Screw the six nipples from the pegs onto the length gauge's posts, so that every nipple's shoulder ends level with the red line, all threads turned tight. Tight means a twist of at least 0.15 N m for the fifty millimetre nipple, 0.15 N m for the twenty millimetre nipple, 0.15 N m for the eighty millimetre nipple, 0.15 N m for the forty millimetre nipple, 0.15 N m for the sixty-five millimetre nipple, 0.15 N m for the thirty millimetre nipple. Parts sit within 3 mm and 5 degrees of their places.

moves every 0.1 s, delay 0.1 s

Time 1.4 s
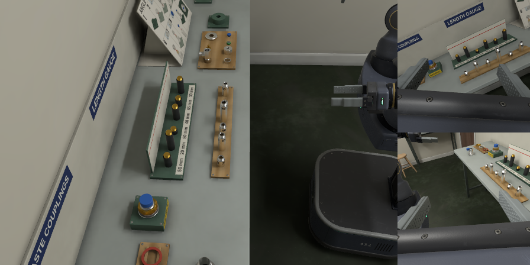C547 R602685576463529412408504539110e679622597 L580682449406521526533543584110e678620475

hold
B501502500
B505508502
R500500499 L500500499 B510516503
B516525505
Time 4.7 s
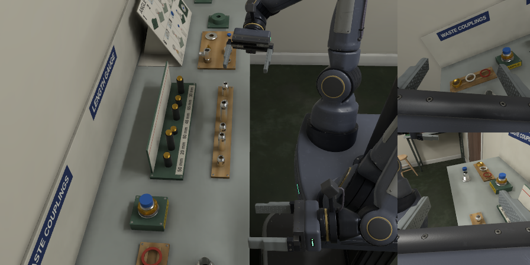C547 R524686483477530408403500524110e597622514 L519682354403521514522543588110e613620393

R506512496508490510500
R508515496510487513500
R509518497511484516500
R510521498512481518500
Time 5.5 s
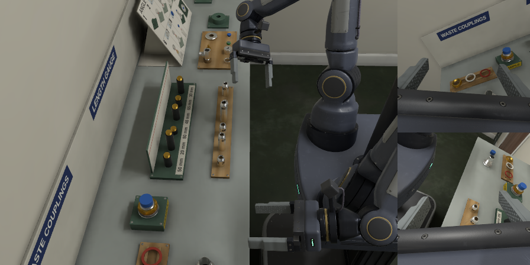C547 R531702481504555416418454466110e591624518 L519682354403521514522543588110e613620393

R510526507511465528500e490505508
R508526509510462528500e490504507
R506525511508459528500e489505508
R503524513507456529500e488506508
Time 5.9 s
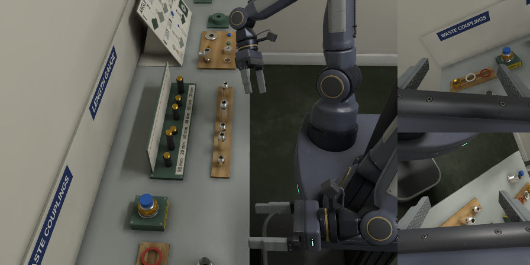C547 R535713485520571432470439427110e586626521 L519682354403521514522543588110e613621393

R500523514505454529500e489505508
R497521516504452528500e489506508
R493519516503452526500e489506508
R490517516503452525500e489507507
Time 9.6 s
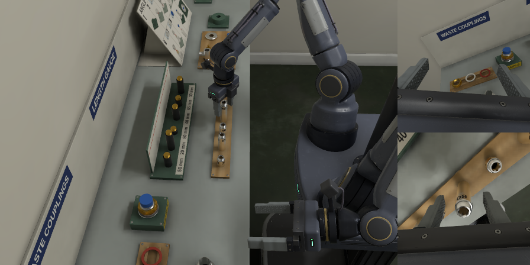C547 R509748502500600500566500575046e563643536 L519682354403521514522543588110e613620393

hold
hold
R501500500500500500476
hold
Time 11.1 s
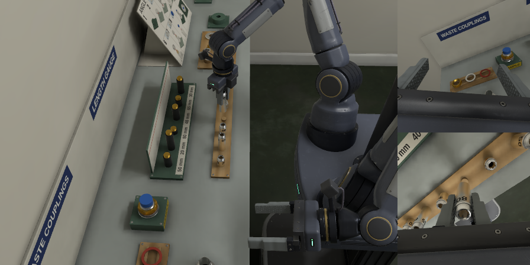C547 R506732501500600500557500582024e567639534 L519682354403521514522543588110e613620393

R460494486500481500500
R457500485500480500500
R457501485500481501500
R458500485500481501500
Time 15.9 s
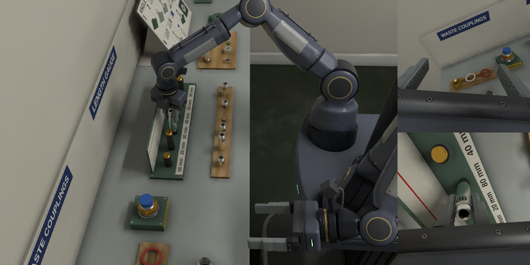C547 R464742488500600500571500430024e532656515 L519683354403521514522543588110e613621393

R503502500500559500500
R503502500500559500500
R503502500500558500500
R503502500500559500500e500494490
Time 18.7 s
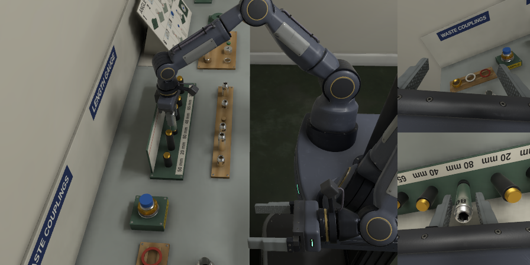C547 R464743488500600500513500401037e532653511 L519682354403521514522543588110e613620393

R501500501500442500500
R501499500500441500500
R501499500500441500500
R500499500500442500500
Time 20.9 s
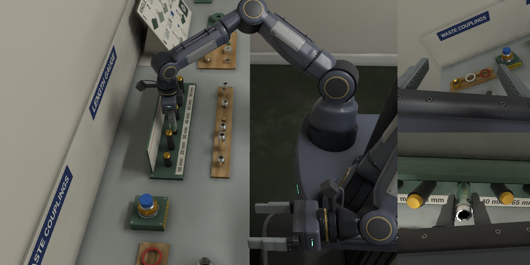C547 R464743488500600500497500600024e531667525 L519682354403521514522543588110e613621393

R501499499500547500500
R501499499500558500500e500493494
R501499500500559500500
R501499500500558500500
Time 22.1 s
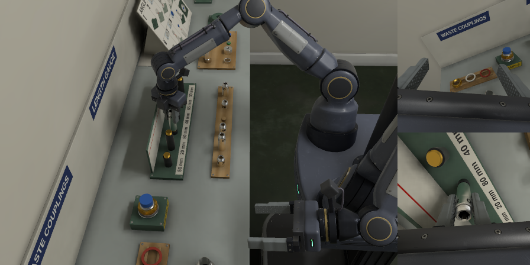C547 R464743488500600500563500422024e532656515 L519682354403521514522543588110e613620393

R502499500500559500500e501494491
R502499500500559500500
R502499500500558500500
R502499499500559500500
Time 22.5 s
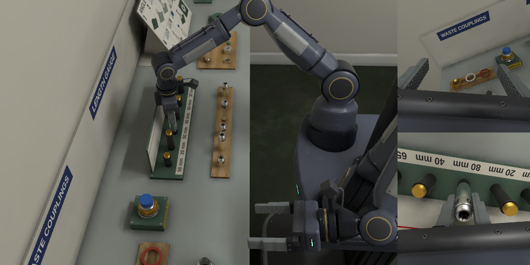C547 R464743488500600500495500400024e532653510 L519682354403521514522543588110e613621393

R502499499500559500500
R502499499500559500500
R502499499500559500500
R502499499500559500500e500495489
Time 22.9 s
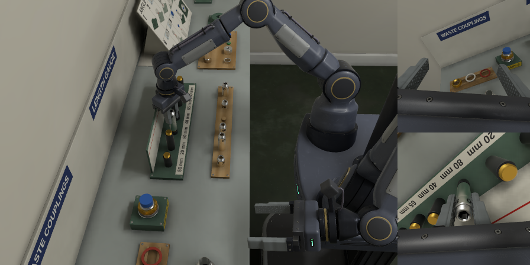C547 R464743488500600500422500438024e533650504 L519682354403521514522543588110e613621393

R502499499500557500500
R502499499500558500500
R502499499500558500500
R502499499500558500500
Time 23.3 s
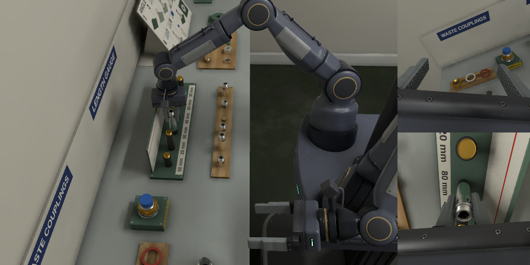C547 R464743488500600500401500515024e533648499 L519682354403521514522543588110e613621393

R501499499500555500513
R501499499500538500500
R501499499500513500500
R501499499500481500500
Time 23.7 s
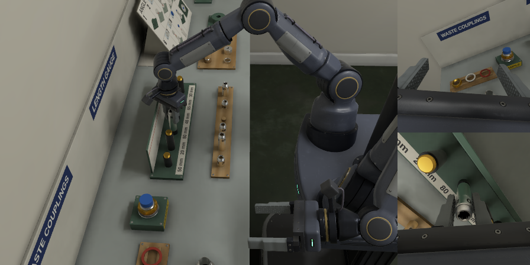C547 R464743488500600500422500563037e533647495 L519682354403521514522543588110e613621393

R501500500500456500500
R501500501500443500500e499505518
R501499501500442500500
R501499500500442500500
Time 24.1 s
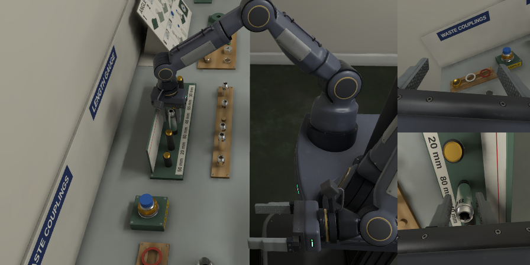C547 R464743488500600500401500487037e533648501 L519682354403521514522543588110e613620393

R501499500500442500500
R501499500500441500500
R501499500500441500500
R501500500500441500500e498509515
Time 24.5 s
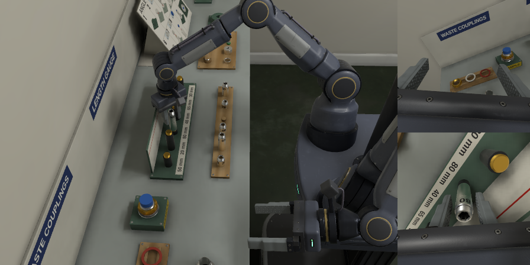C547 R464743488500600500435500424037e533650506 L519682354403521514522543588110e613620393

R501500500500443500500
R501499500500442500500
R501499499500442500500
R501500500500441500500
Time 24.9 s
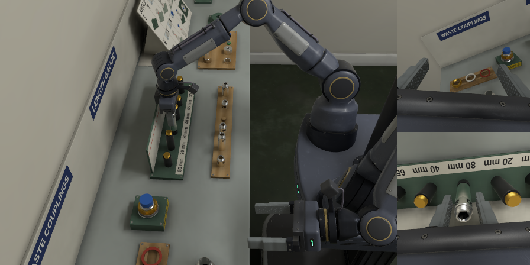C547 R464743488500600500523500403037e532653511 L519682354403521514522543588110e613621393

R501500500500441500500
R501499501500442500500e498510513
R501499500500442500500
R500499500500441500500
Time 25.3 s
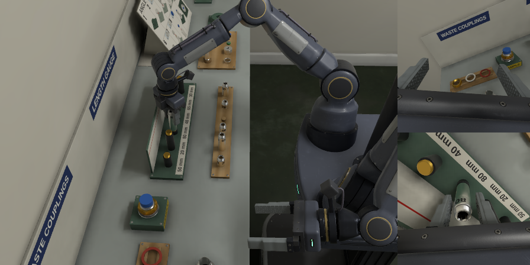C547 R464743488500600500587500451037e532657516 L519682354403521514522543588110e613620393

R501499500500441500500
R501499500500441500500
R501500500500443500500
R501500500500442500500e499511510
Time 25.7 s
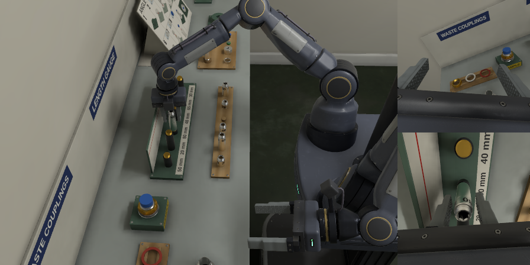C547 R464743488501600500595499532037e531660520 L519682354403521514522543588110e613620393

R501499500500442501500
R501499500500441500500
R501499500500442500500
R500500500500442500500
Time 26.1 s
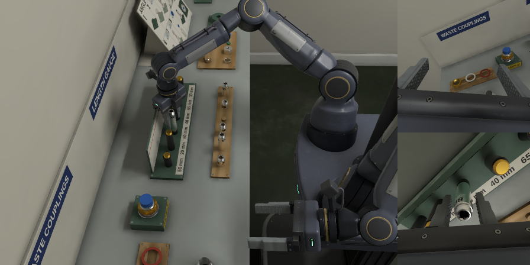C547 R464743488500600500548500587037e531664523 L519682354403521514522543588110e613621393

R501500500500445500480e499511508
R501499499500463500500
R501499500500482500500
hold
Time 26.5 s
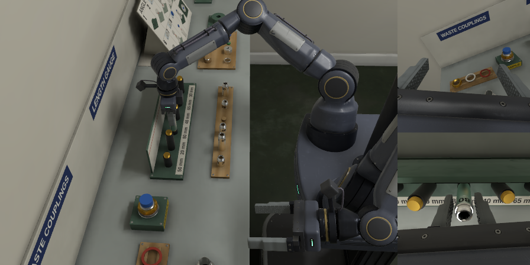C547 R464743488500600500496500600025e531667525 L519682354403521514522543588110e613621393

hold
hold
R501499499500500500492
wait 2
R501499499500523500500
R501499499500547500500
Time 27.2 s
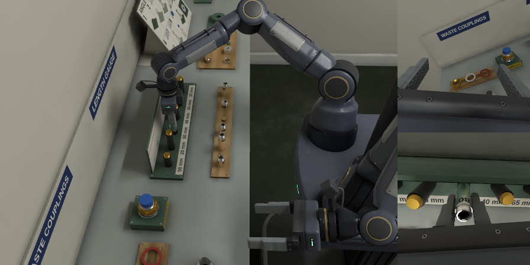C547 R464743488500600500507500600024e531666525 L519682354403521514522543588110e613621393

R501499499500557500500
R501499500500558500500e501493495
R501499500500558500500
R501500500500558500500
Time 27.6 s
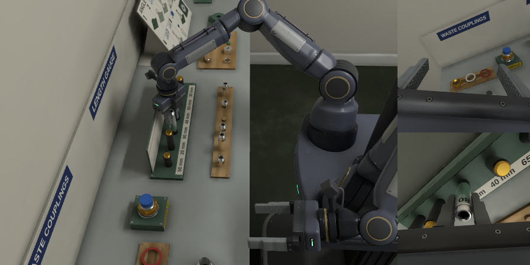C547 R464743488500600500577500563024e531663522 L519682354403521514522543588110e613620393

R501500500500559500500
R501499500500558500500
R501499500500558500500
R501499500500560500500e501493492
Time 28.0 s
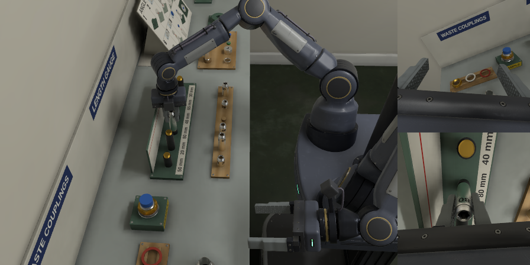C547 R464743488500600500599500485024e532659518 L519682354403521514522543588110e613620393

R501499500500559500500
R501499500500558500500
R502499500500558500500
R502499500500558500500
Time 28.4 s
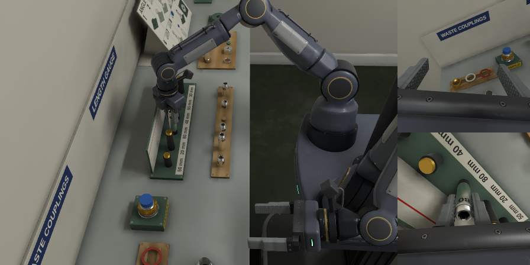C547 R464743488500600500554500416024e532655514 L519682354403521514522543588110e613621393

R502499500500558500500e500494490
R502499500500558500500
R502499500500559500500
R502499499500558500500
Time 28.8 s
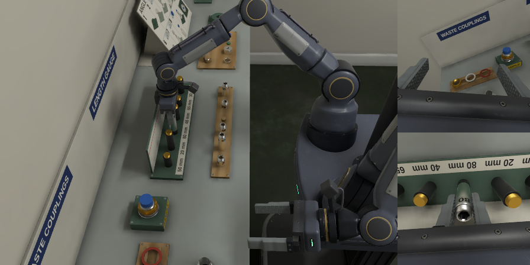C547 R464743488500600500475500403024e532652509 L519682354403521514522543588110e613621393

R502499499500559500500
R502499499500558500500
R502499499500559500500e499496488
R502499499500559500500
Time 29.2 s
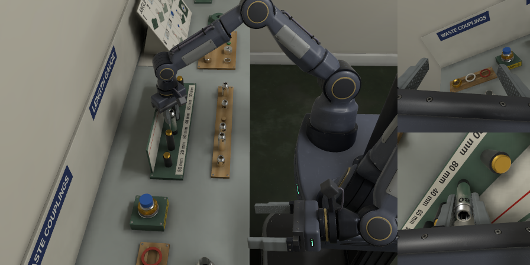C547 R464743488500600500411500454024e533650504 L519682354403521514522543588110e613621393

R502499499500558500500
R502499499500559500500
R501499499500559500500
R501499499500555500513
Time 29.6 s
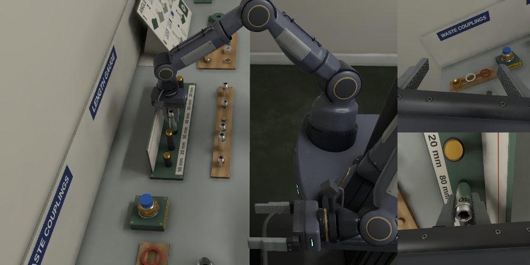C547 R464744488500600500407500535024e533648497 L519682354403521514522543588110e613621393

R501499499500537500500
R501499499500513500500
R501499499500481500500
R501499499500456500500e499504516
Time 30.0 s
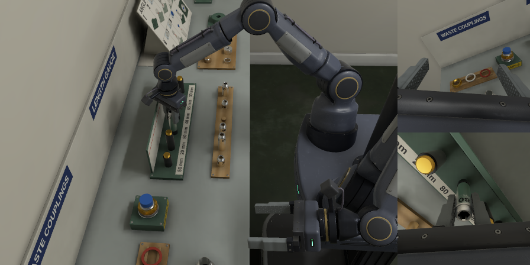C547 R464743488500600500417500555034e533647495 L519682354403521514522543588110e613621393

R501500501500444500500
R501500501500441500500
R501499500500441500500
R501499500500441500500
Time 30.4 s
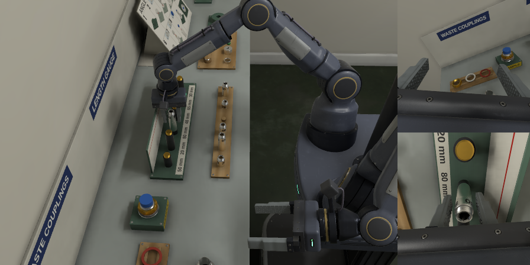C547 R464744488500600500403500478037e533649502 L519682354403521514522543588110e613621393

R501499501500441500500
R501500501500441500500
R501499500500440500500
R501499500500440500500
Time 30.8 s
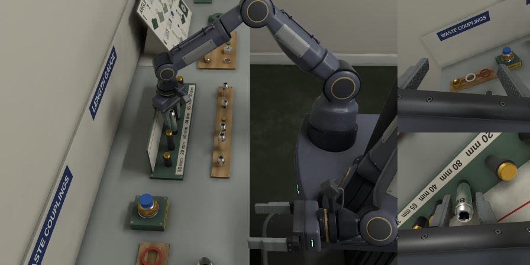C547 R464744488500600500452500412037e533651508 L519682354403521514522543588110e613621393

R501499500500442500500e498509514
R501500500500443500500
R501500500500442500500
R501499500500442500500
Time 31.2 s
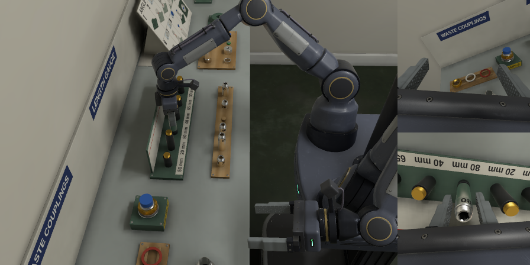C547 R464744488500600500543500410037e532655513 L519682354403521514522543588110e613621393

R501499500500441500500
R501499500500442500500e498510511
R501499500500442500500
R501500500500442501500
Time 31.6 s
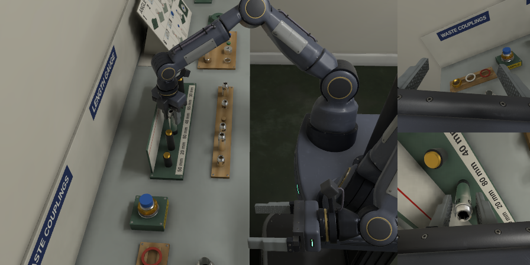C547 R464743488501600500592499460037e532658517 L519682354403521514522543588110e613621393

R501500500500441501500
R500499500500441500500
R500499500500441500500e498511509
R501499499500441500500
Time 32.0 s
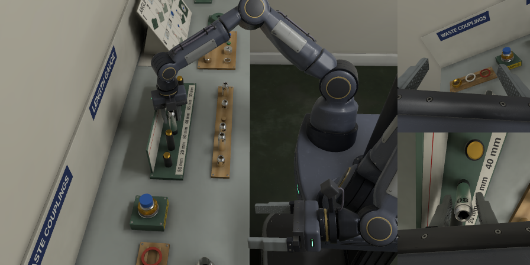C547 R464744488500600500586500551037e531662521 L519682354403521514522543588110e613620393

R502500500500442500500
R501499500500441500500e499511508
R501500500500442501500
R501499500500445501480
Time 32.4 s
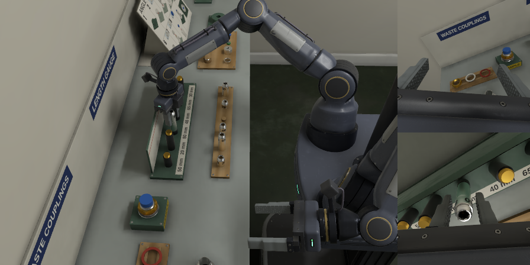C547 R464744488500600500529500596037e531666524 L519683354403521514522543588110e613621393

R501499500500464500500
R501499500500484500500
R500499499500495500500
hold
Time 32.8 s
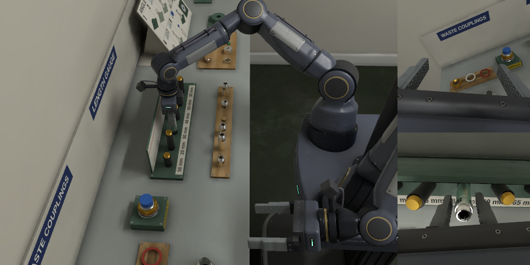C547 R464744488500600500495500600025e531667525 L519682354403521514522543588110e613621393

hold
hold
R501500500500500500492
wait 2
R501500500500524500500
R501500499500547500500e500495496
R501500500500557500500
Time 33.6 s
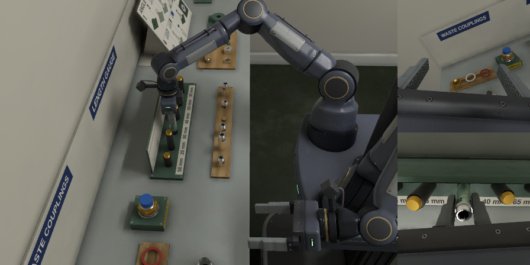C547 R464744488500600500516500599025e531666524 L519682354403521514522543588110e613621393

R501500500500558500500
R501500500500558500500
R501500500500559500500
R501500500500560500500e500493493
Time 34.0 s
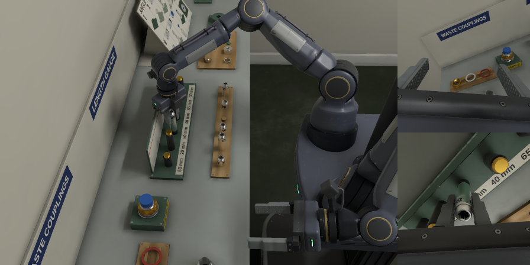C547 R464744488500600500584500555025e531662521 L519682354403521514522543588110e613620393

R501500500500558500500
R501500500500558500500
R501500500500559500500
R501500500500559500500
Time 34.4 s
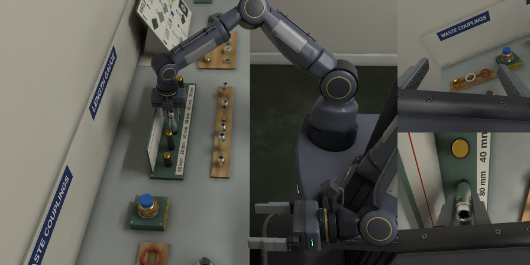C547 R464744488500600500594500465025e532658517 L519682354403521514522543588110e613620393

R502500500500559500500
R502500500500558500500e501494491
R502500500500559500500
R502500500500559500500
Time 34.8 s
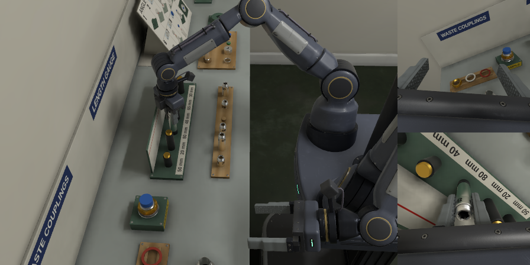C547 R464744488500600500546500411025e532655513 L519683354403521514522543588110e613621393

R502500500500558500500
R502500500500557500500
R502500499500558500500e500494490
R502500499500559500500
